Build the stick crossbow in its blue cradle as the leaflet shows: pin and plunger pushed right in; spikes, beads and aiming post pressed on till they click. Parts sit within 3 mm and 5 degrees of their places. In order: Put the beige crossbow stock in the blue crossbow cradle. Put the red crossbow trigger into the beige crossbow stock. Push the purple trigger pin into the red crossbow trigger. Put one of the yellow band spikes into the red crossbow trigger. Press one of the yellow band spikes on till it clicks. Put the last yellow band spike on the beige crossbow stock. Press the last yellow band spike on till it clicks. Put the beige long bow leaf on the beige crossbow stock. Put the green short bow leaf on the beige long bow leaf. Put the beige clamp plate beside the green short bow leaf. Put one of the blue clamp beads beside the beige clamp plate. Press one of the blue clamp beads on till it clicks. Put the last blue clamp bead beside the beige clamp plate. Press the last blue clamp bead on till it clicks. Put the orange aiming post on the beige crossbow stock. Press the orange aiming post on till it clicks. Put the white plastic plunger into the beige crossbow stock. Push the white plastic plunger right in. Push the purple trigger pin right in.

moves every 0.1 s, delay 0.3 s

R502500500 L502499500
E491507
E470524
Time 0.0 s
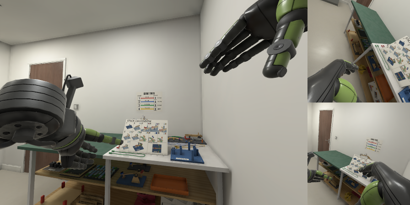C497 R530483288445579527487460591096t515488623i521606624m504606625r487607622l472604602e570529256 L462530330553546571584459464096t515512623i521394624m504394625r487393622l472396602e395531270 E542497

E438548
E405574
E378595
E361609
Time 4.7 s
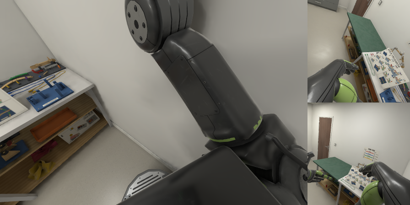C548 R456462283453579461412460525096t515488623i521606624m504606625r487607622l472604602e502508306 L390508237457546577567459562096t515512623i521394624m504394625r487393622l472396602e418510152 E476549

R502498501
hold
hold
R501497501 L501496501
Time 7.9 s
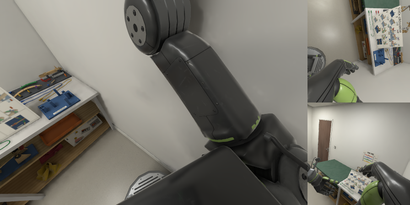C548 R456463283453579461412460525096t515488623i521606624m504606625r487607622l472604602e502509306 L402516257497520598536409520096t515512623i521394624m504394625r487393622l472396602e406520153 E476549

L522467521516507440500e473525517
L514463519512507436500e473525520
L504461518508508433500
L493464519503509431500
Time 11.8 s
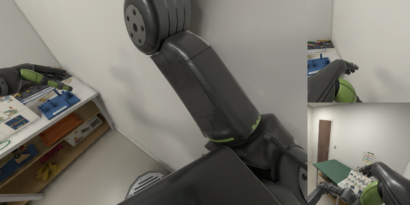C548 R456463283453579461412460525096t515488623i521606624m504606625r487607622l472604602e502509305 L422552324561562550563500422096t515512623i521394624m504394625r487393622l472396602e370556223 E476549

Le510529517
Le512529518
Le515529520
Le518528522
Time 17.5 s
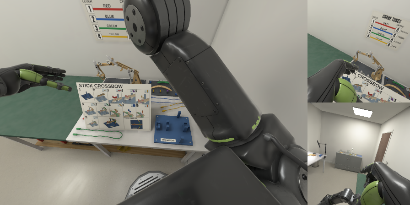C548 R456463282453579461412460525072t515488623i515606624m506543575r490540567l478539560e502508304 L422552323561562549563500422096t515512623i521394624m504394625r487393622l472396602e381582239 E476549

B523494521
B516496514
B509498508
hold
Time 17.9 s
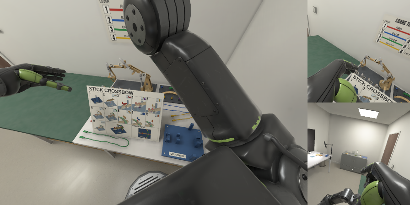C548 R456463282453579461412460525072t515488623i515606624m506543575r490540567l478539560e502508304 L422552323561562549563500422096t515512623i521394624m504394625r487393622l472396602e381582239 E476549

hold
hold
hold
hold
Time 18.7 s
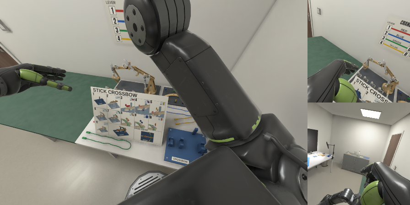C548 R456463283453579461412460525072t515488623i515606624m506543575r490540567l478539560e502509305 L422552324561562550563500422096t515512623i521394624m504394625r487393622l472396602e381582240 E476549

R496502503500501499500t500510502i500490502e503502504
R488506510500503498500t500512501i500489501e506503509
R482514519500506496500t500513501i500486501e510507515
R480521527500508495500t500511500i500489500e514510519
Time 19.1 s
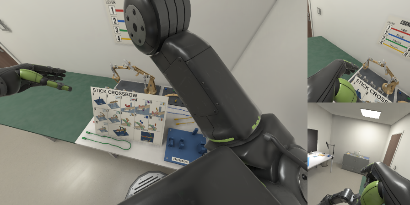C548 R456463283453579461412460525072t515488623i515606624m506543575r490540567l478539560e502509305 L422552323561562550563500422096t515512623i521394624m504394625r487393622l472396602e381582240 E476549

R486529532500509495500t500511500i500488500e520514525
R496534534501509494500t500511500i500489500e525517528
R506536534501510494500t500510500i500489500e529517528
R511537534501510494500t500510500i500495500e535517527
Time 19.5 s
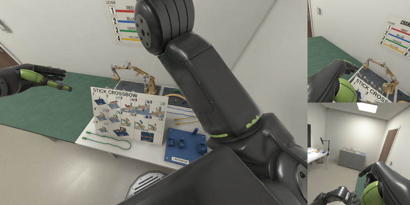C548 R449469291455582465412465532048t515503625i515589626m506543575r490540567l478539560e506511311 L422552324561562550563500422096t515512623i521394624m504394625r487393622l472396602e381582240 E476549

R515538533501509494500t500498500e540515525
R517537532501509493500t500505499i500491499m500500499r500501499l501500499e543513521
R520537532501509493500t500503500i500498500m500501500e545512517
R522537531501509493500t500510499i500492499m500500499e537514513
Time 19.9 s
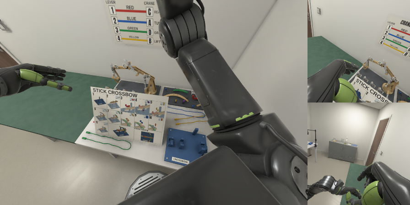C548 R449485306458586472415473544029t515516625i515576626m506543575r490540567l478539560e519518323 L422552323561562550563500422096t515512623i521394624m504394625r487393622l472396602e381582240 E476549

R524537530500509493500t500501500i500503500m500501500
R525536529501509493500
R525536529501509493500m500500501
R526536529501509493500
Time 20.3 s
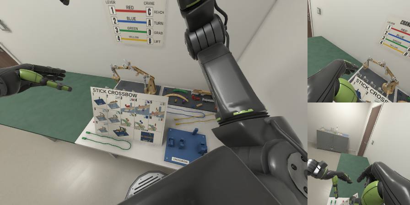C548 R457502320464591479419481556022t515520624i515572625m506543574r490541566l479539559e537524331 L422552323561562550563500422096t515512623i521394624m504394625r487393622l472396602e381582239 E476549

R527535529501509493500
R528535528501509493500
R529535527501509493500
R530535526502509493500
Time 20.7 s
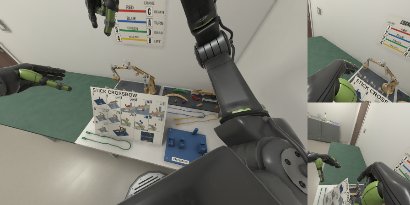C548 R468519333471594484426488566024t515520624i516574625m506544575r490541566l479539559e548534334 L422552323561562550563500422096t515512623i521394624m504394625r487393622l472396602e381582239 E476549

R530535526502509493500
R529535526501509492500
R530534526501509492500
R531533525501508493500
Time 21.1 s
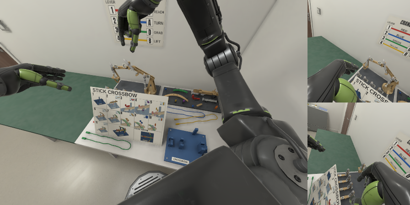C548 R480535346479597489435494576024t515519624i515574625m506543575r490541566l479539559e560543335 L422552323561562550563500422096t515512623i521394624m504394625r487393622l472396602e381582239 E476549

R532534525502508493500
R533534525502509492500
R533533524501509492500e523509491
R532533523501509492500
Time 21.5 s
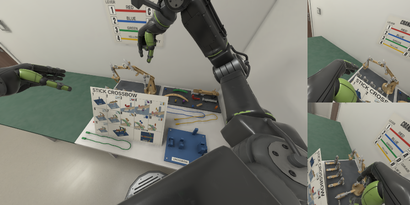C548 R493550358489599492445500583024t515519624i515574625m506543575r490541566l479539559e571551333 L422552323561562550563500422096t515512623i521394624m504394625r487393622l472396602e381582239 E476549

R533533523502508492500
R534533523502508493500
R535532523502509493500
R536531522502509492500
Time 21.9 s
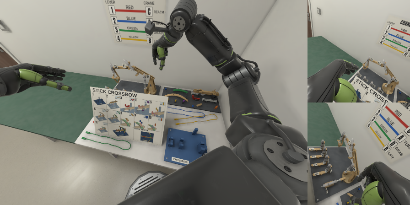C548 R508566369500600495457504590024t515519624i515574625m506543575r490541566l479539559e581556329 L422552323561562550563500422096t515512623i521394624m504394625r487393622l472396602e381582239 E476549

R536531521502508492500
R536532521501508492500 L500499499
R536532521501508492500
R537531521502508492500
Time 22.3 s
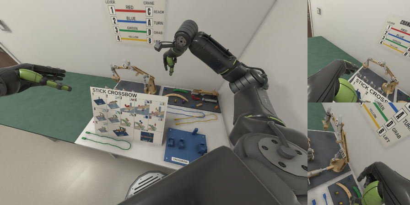C548 R524580379510599497469506595024t515519624i515574625m506543575r490541566l479539559e588560324 L422552323561562550563500422096t515512623i521394624m504394625r487393622l472396602e381582239 E476549

R538530520502508492500
R539530519502508492500
R539529518502508492500
R540529518502508492500
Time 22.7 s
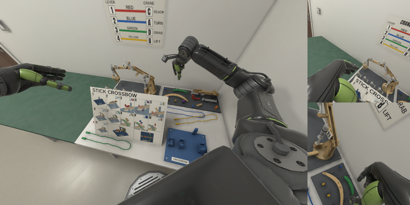C548 R540595389522598496481508598024t515519624i515574625m506543575r490541566l479539559e593563321 L422552323561562550563500422096t515512623i521394624m504394625r487393622l472396602e381582239 E476549

R541528517502508492500
R541527516502508491500
R542526514502508491500
R543525513502508492500
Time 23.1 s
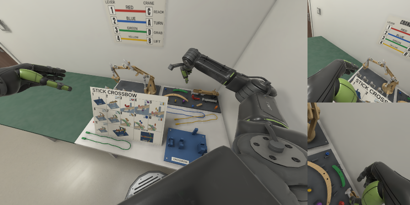C548 R558608397533594495494508600024t515519624i515574625m506543575r490541566l479539559e595566319 L422552323561562550563500422096t515512623i521394624m504394625r487393622l472396602e381582239 E476549

R545523511502508492500
R546521509502507491500
R546518505502507491500
R544514503502507492500e499501499
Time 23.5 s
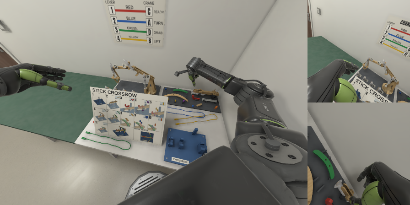C548 R577620404544590492508506600024t515519624i515574625m506543575r490541566l479539559e595569318 L422552323561562550563500422096t515512623i521394624m504394625r487393622l472396602e381582239 E476549

R535509500502505494500
R523503499502503496500
R510501499
hold
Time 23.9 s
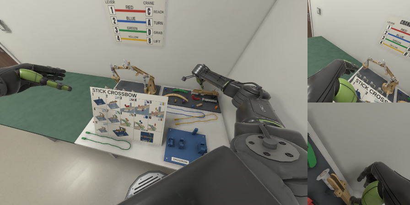C548 R598629407553584488519502598024t515519624i515574625m506543575r490541566l479539559e594571318 L422552323561562550563500422096t515512623i521394624m504394625r487393622l472396602e380582239 E476549

R498499499500500500500
hold
hold
hold
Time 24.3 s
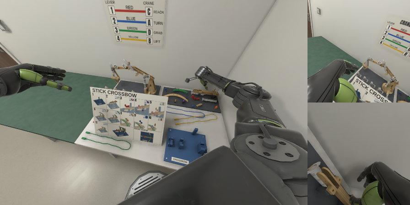C548 R604630407556582488522500598024t515519624i515574625m506543575r490541566l479539559e594572318 L422552323561562550563500422096t515512623i521394624m504394625r487393622l472396602e380582239 E476549

R500497498 L499499498
R500496497 L498499497
hold
hold
